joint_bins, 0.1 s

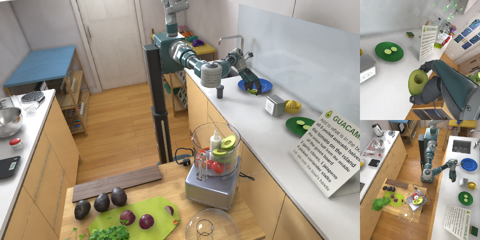R joints 62 90 -66 134 49 -102 118, 392 -407 238, 12 -3 -99, 25 -97 6, 71, tips 15 3 125, 24 92 126, 6 86 125, -10 43 56, -22 42 51. Torso joints 851. Base. Camera -342 -1436 886, 22 80 -56, 95 -31 -7

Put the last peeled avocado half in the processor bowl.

139 146 119 129 134 134 127 150 128 128 128 128 128 128 128 128 128 128 128 128 128 128 128 127 128 128 128
